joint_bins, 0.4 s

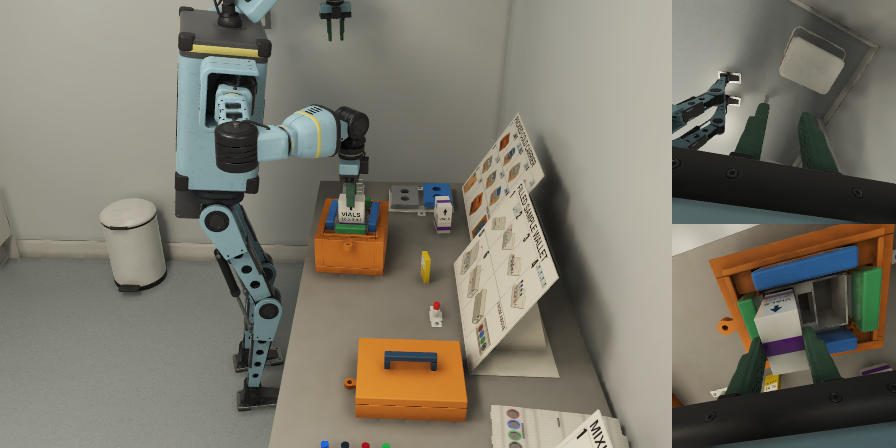R joints 90 99 -84 127 -91 86 47, 275 -465 191, 1 -1 -100, 31 95 0, 38. L joints -18 120 32 97 116 -88 108, 413 443 356, 1 0 -100, 100 -6 1, 32. Torso joints 511. Base. Camera -41 -1970 1036, 15 84 -51, 98 -19 -2

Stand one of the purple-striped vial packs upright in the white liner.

122 127 123 127 122 119 129 84 128 128 128 128 128 128 128 73 128 128 128 128
